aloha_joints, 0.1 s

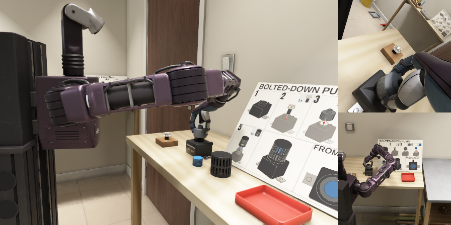R joints 103 27 -98 80 137 -78 -73, 474 -15 937, -1 0 -100, -52 85 0, 39, tips 11 12 104, 20 63 106, 5 65 106, -9 36 47, -18 35 43. Torso joints 540. Base. Camera 223 -784 1128, 17 97 -16, 98 -17 3
[1.792, 0.473, -1.708, 1.390, 2.386, -1.364, -1.276, 0.49, 0.011, 0.012, 0.104, 0.020, 0.063, 0.106, 0.005, 0.065, 0.106, -0.009, 0.036, 0.047, -0.018, 0.035, 0.043, 0.540, 0.000, 0.000, 0.000]

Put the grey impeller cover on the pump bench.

[1.845, 0.550, -1.710, 1.526, 2.372, -1.268, -1.105, 0.31, 0.013, 0.031, 0.101, 0.019, 0.054, 0.104, 0.006, 0.054, 0.103, -0.009, 0.036, 0.046, -0.018, 0.035, 0.043, 0.540, 0.000, 0.000, 0.000]
